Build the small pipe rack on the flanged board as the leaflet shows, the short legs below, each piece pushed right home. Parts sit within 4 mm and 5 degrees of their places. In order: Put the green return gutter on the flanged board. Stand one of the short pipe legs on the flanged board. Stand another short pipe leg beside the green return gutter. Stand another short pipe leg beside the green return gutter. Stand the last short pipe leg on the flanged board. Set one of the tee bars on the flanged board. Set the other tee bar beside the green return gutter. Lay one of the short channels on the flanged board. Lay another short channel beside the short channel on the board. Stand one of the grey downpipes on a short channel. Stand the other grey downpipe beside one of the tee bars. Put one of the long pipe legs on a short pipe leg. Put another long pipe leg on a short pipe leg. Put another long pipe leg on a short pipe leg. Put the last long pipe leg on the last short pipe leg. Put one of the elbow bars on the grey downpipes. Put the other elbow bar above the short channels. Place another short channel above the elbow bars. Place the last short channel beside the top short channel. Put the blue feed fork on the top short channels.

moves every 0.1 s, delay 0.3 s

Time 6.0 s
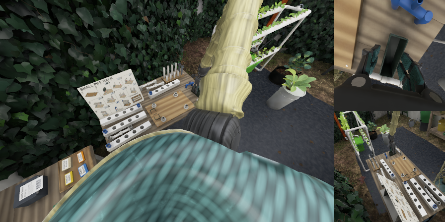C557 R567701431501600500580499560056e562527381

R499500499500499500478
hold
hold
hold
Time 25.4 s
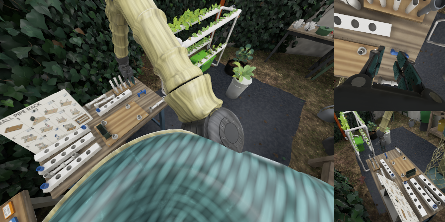C556 R415671435501600500574500567034e461521374

R466511532501497501500
R471513526501498501500
R483514516
R493513506
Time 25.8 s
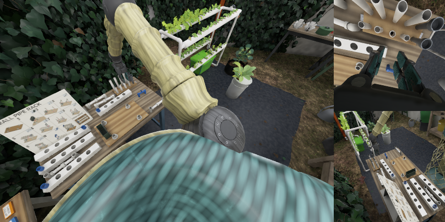C556 R398676450501600499571500571034e455540378

R499508501
R500504500
hold
hold
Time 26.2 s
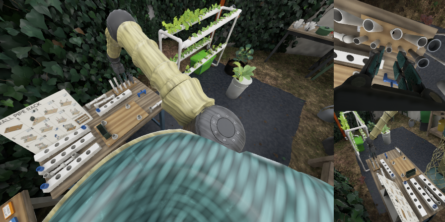C556 R394681455500600499570500571034e453551379

hold
hold
hold
hold
hold
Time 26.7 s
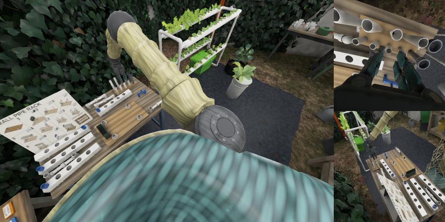C556 R394682455500600500570500571034e453551379

hold
R496507501500499500500
R493516502
R494522501
R497521500
R500520499
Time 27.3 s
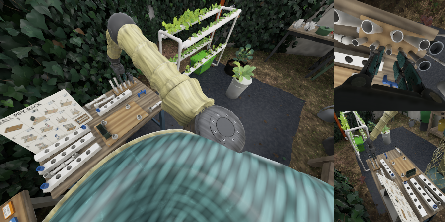C556 R392685456500600500570500572034e452555380

R500517499501500500500
R500510499
hold
hold
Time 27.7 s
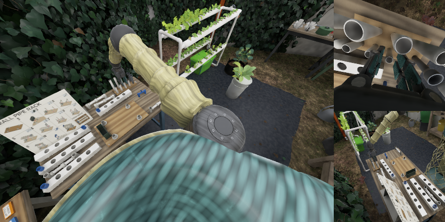C556 R392694456500600500570500572034e450563380

R501499499500500500466
hold
hold
hold
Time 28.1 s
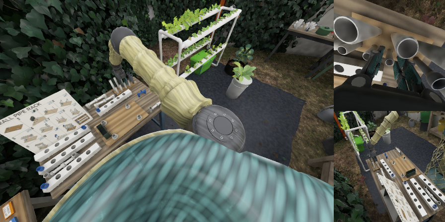C556 R392695456500600500570500572034e450564380

hold
hold
hold
hold
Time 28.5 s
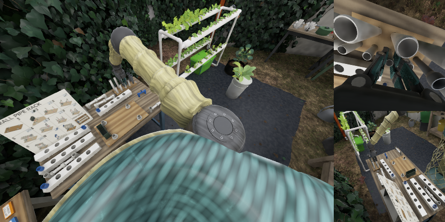C556 R392695456500600500570500572015e450564380

R500487500
R500473499
R500461497
R502456492
R504455482
R508460472
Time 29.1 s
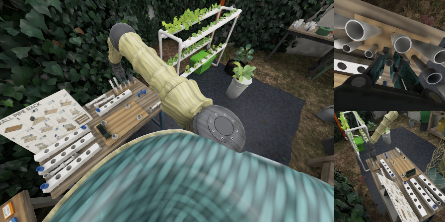C556 R392688455500600500570500572015e451555379

R511471461
R513482453
R515494450
R515502450
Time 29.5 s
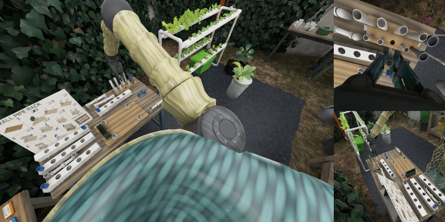C556 R394670446500600501570500572015e454532374

R514507450
R514508449
R514510449
R514511451
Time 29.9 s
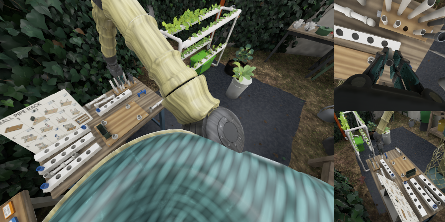C556 R401668425500600501570500572015e453517366

R512513458
R509514467
R505514481
R502512493
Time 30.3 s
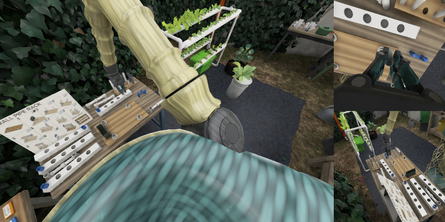C556 R408673402500600501570499572015e450511359

R501508498
R501505499
hold
hold
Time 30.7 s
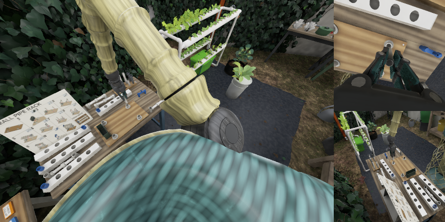C556 R409678396500600500570500572015e448513358

hold
R497510501499500500500
R494521502
R496524502
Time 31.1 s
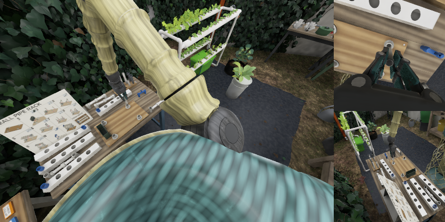C556 R409679396500600500570500572015e448514358

R498520501
R500519499500500500500
R500518499
R500512499
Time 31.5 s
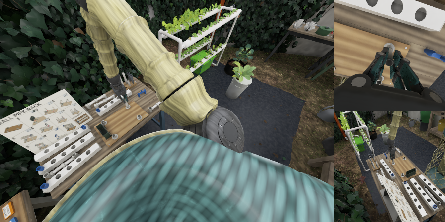C556 R408688397501600499570500572015e445522361

hold
hold
R500506500
R500507500
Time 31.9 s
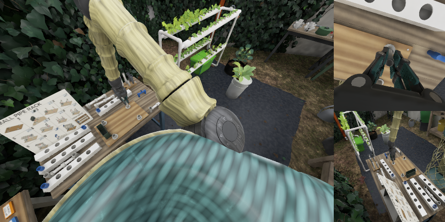C556 R407692397500600499570500572015e444525363

R500510500
R500514500
R500515500
hold
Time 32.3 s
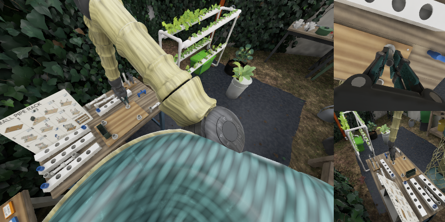C556 R407692398501600499570500572015e443526363

hold
R500509500
R500504500500500500513
R500503500
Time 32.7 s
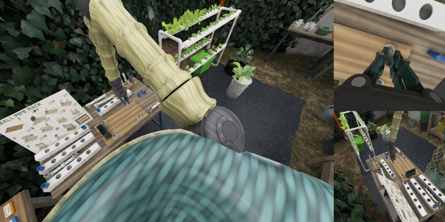C556 R407692398501600499570500572015e443526363

hold
hold
hold
hold
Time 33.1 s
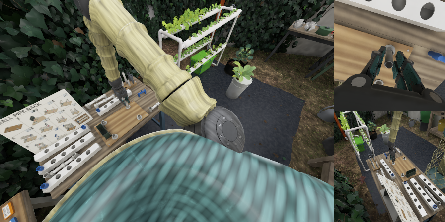C556 R408693397501600499570500572028e444526362

hold
hold
hold
R500485499
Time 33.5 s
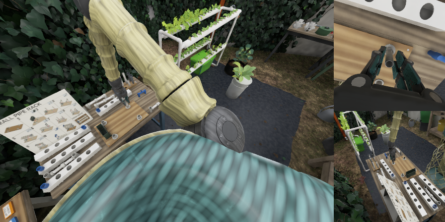C556 R408693397501600499570500572028e444526362

R499472502
R493470516
R486476531
R480485542
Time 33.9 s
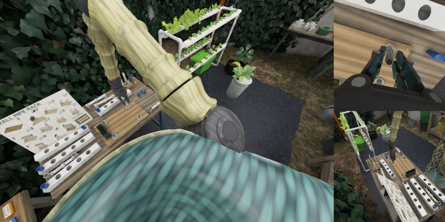C556 R408687397501600499570500572028e446521361

R477493548500500500506
R477496549
R477495549
R477495548501500501500
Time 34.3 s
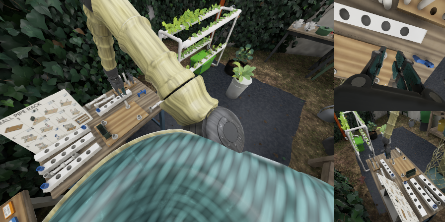C556 R400679414501600499570500572029e448523365

R477498548
R479502544
R482505536
R489508522
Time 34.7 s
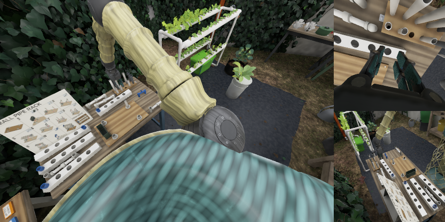C556 R388678438500600499570501572034e448537372

R495511509
R498509501
R499505499
R500502499
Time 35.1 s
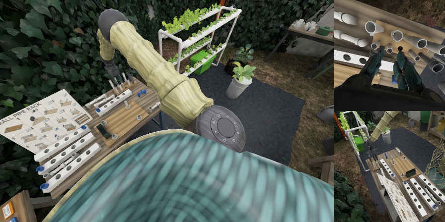C556 R384681447500600499570501572034e447550375

R500501499501500500500
hold
R500499499
R500500500
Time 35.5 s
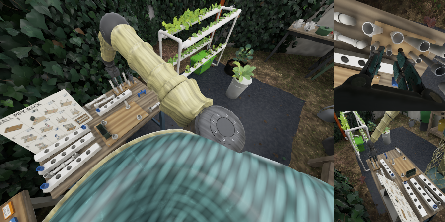C556 R384683447500600500570500572034e447551375

R499507501
R498516501
R498521500
R498521500
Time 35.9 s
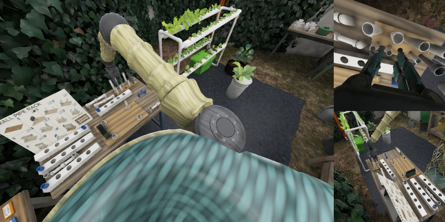C556 R384684447500600500570500572034e446552375

R500519499
R500514500
R500508499
hold
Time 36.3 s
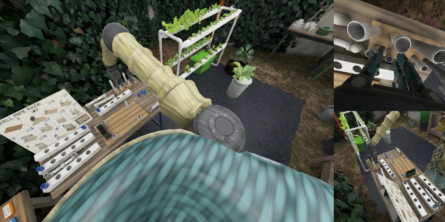C556 R383694447500600500570500572034e445561375

hold
R500499500500500500466
hold
hold
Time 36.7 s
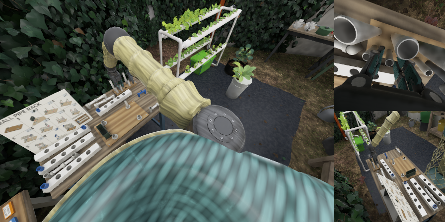C556 R383695447500600500570500572034e445562375

hold
hold
hold
R500487499
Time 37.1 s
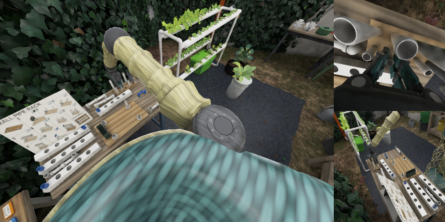C556 R383695447500600500570500572015e445563375

R500474499
R499461496
R499457489
R496457479
R494462468
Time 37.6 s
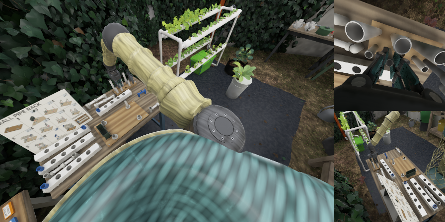C556 R383688447500600500570500572015e446554374

R492470458
R491478453
R490486450
R490491449
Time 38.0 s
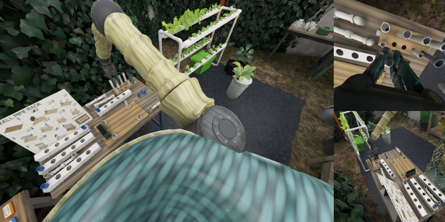C556 R381671436499600501570500572015e445533367

R491496448
R490498448
R490500448
R490501448
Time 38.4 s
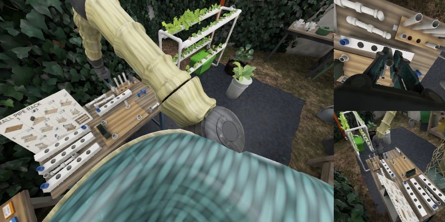C556 R377665415500600501570500572015e440521356

R490503448
R490504448
R491506449
R490507449
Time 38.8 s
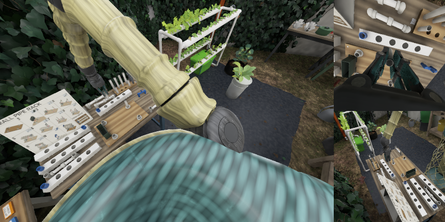C556 R373665392500600501570500572015e434515343

R491511450
R491514452
R492518460
R495521471
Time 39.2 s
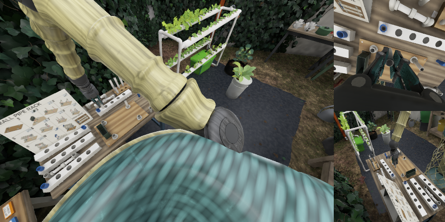C556 R369668370500600501570499572015e427512330

R498519485
R499514495
R500509499
R500505500
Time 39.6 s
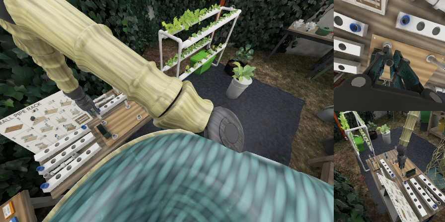C556 R366677354501600500570499572015e421517323

hold
hold
hold
hold
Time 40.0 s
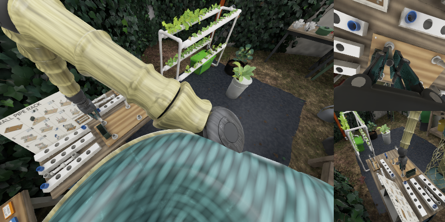C556 R366680354500600500570500572015e420519324

R500509500
R500518500
R500520500
R500518500
R500517500
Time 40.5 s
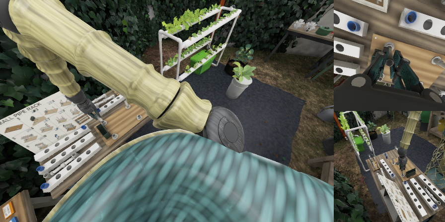C556 R366684354500600500570500572015e419522325

R500518499
R500511500
R500504500
hold
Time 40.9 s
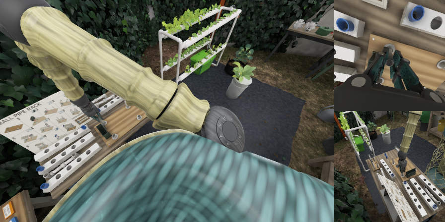C556 R366691354500600500570500572015e416529326

hold
R500503500500500500513
hold
hold
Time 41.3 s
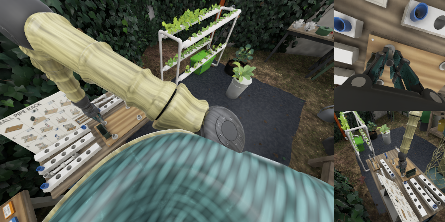C556 R366692354500600500570500572015e416529326

hold
hold
hold
hold
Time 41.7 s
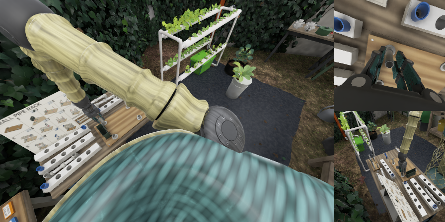C556 R366693354500600500570500572028e416529326

hold
hold
R500486499
R501473502
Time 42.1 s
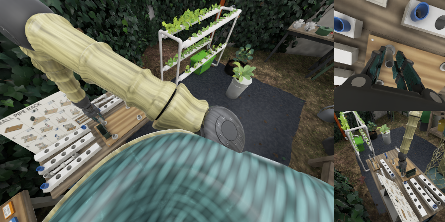C556 R366693354500600500570500572028e416529326

R502469514
R503474528
R504484541
R505493550500500500506
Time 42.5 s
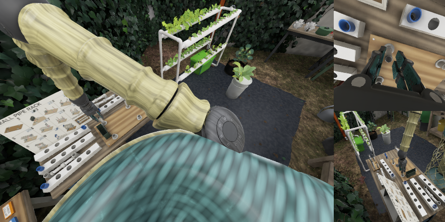C556 R366684357500600500570500572028e419522327

R506497552
R506497552
R506497552
R506497552
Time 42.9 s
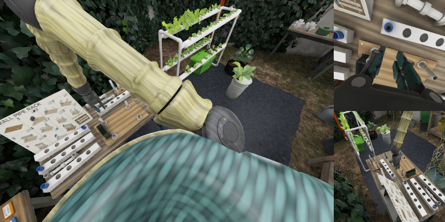C556 R368679376500600500570500572034e426523338

R505497552
R506498551
R506498551
R505497552
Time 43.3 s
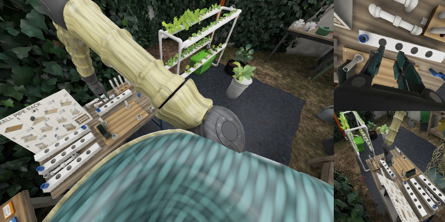C556 R371678399500600500570500572034e432528351

R506498551
R506499550
R505502544
R503506536
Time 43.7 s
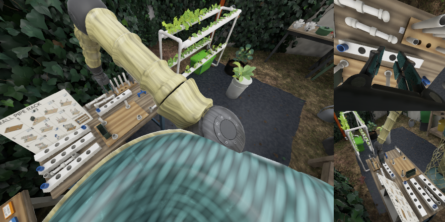C556 R374677425500600500570500572034e438537362

R502510521
R501511507
R500508500
R499503499
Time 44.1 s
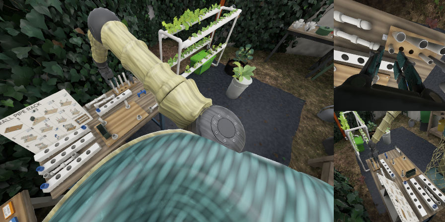C556 R375680438500600500570500572034e441548369

hold
hold
hold
hold
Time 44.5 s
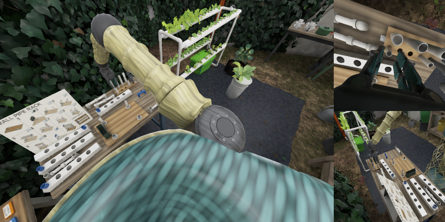C556 R375682439500600500570500572034e441550370

R499508499
R499517499
R500523499
R500522500
R500519500
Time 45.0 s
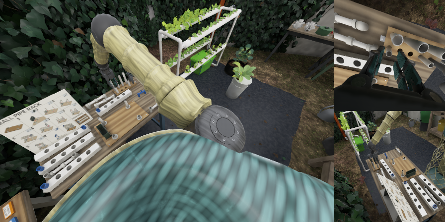C556 R375685439500600500570500572034e440554370

R500514499
R500508499
hold
hold
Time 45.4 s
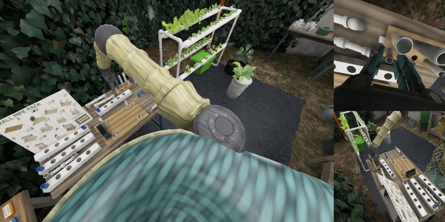C556 R375694438500600500570500572034e439561370

R500499499500500500466
hold
hold
R500500500
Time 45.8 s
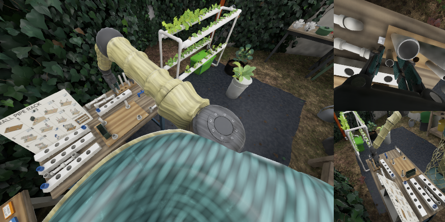C556 R375695438500600500570500572034e439561370

hold
hold
hold
R500487500
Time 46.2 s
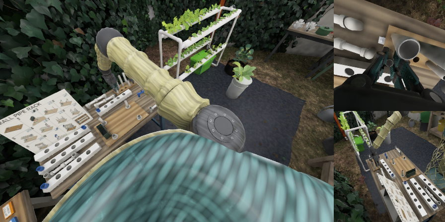C556 R375695438500600500570500572015e439562370

R501474498
R502467487
R505469473
R507474461
R508481453
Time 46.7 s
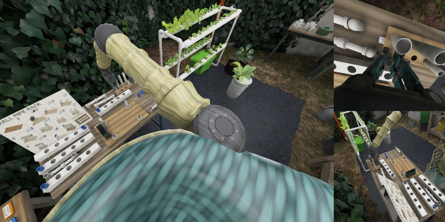C556 R375688437500600500570500572015e440552369

R509486450
R510489450
R510491449
R509492448
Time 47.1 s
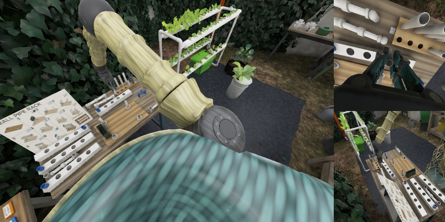C556 R378678420499600501570500572015e439531361

R509492448
R509493448
R509494448
R509495448
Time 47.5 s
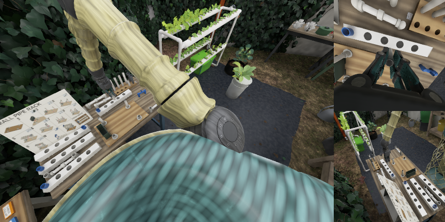C556 R383674395500600501570500572015e437518350

R510495449
R510496449
R509497448
R509497448
